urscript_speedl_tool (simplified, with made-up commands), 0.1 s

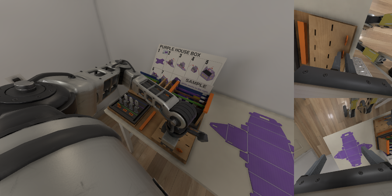R 437 56 -77, 0 100 0, -73 0 68, 110. L 99 438 164, 0 100 0, -59 0 -81, 14. Base. Head 43 45. Camera 482, 0 71 71, 100 0 0

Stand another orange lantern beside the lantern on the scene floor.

right: speedl(in_tool([0.000, 0.000, 0.000, 0.00, 0.00, 0.00]), a=5)
right: rq_move(0)
left: speedl(in_tool([0.000, 0.000, 0.000, 0.00, 0.00, 0.00]), a=5)
left: rq_move(249)
set_base([0.000, 0.000, 0.00])
set_head([0.00, 0.00])
